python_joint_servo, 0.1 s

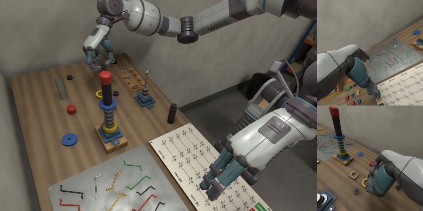R joints 23 47 11 98 71 -79 -5, 626 -487 137, -6 32 -95, 98 22 1, 10, tips 24 36 133, 27 77 136, 8 56 78. L joints 65 47 -49 132 41 -99 62, 584 143 256, 0 0 -100, -100 0 0, 119, tips 21 13 152, 30 -130 154, 6 -130 154. Torso joints 539. Base. Camera 874 216 644, -46 -56 -69, -83 55 11
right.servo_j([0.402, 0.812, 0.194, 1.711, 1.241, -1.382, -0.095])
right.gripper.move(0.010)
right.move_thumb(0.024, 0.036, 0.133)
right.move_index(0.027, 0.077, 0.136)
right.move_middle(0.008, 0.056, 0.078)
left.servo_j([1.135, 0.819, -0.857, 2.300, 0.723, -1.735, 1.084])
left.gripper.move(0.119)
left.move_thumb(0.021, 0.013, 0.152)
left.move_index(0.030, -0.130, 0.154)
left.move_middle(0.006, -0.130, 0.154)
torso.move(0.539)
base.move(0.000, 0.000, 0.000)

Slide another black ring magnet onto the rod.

right.servo_j([0.309, 0.817, 0.246, 1.852, 1.276, -1.415, -0.037])
right.gripper.move(0.000)
right.move_thumb(0.025, 0.040, 0.131)
right.move_index(0.028, 0.072, 0.133)
right.move_middle(0.008, 0.056, 0.079)
left.servo_j([1.135, 0.818, -0.858, 2.299, 0.722, -1.736, 1.084])
